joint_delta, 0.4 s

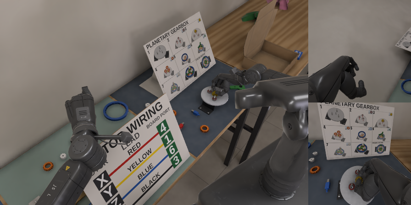R joints 44 69 -52 86 83 -37 33, 538 -398 68, 10 48 -87, 97 -25 -3, 2, tips 18 34 106, 19 57 109, 7 45 63, -10 43 56, -22 42 51. L joints 73 69 -63 131 20 -46 63, 518 203 346, 73 -15 -67, -62 27 -74, 19, tips 16 -23 106, 17 -71 108, 6 -43 74, -10 -40 66, -21 -39 60. Torso joints 297. Base. Camera -81 345 958, 58 -38 -72, -55 -84 0

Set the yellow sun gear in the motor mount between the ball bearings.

R500501500501499500501505t500497500i500504500m500499500r500500500l500500500 Lt500501501i500500500m500500500r500500500l500500500 B500500500
